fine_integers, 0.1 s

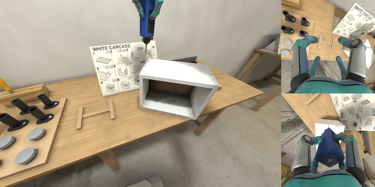R 552 -153 410, 3 2 -100, 34 -94 -1, 34, tips 0 -23 121, 27 0 122, 0 25 122, -21 0 121. L 468 278 386, 52 -24 -82, 75 -33 57, 70, tips 0 41 123, 42 0 123, 0 -42 123, -41 0 123. Base. Head -15 42. Camera 156 -21 426, 72 -19 -67, -26 -97 0
55194,-15301,41038,-30792,-5317,-488,3433,0,-2258,12136,2679,0,12178,0,2516,12163,-2095,0,12091,46768,27842,38552,21710,14144,4369,6980,0,4138,12309,4167,0,12285,0,-4182,12309,-4133,0,12311,0,0,0,-2615,7331

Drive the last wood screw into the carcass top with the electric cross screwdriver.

55245,-15396,40506,-30807,-5270,-404,1985,0,1537,9089,-2228,0,7575,0,-2287,7564,2387,0,7531,46849,27822,38534,21714,14147,4367,7014,0,4139,12329,4197,0,12289,0,-4211,12312,-4164,0,12314,-21,0,6,-2587,7331
